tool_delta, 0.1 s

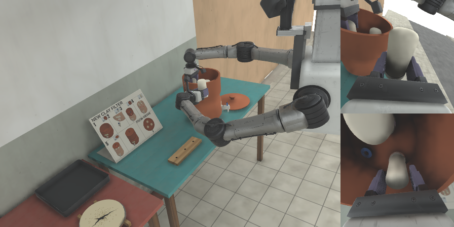R 32 800 1698, 0 100 0, -59 0 -81, 56. L 75 759 1465, 66 14 74, 75 -16 -64, 47. Base. Camera 1086, -7 51 86, 99 14 0

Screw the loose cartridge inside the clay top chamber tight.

R500500500500500537489 L500500500500500500495 B500500500
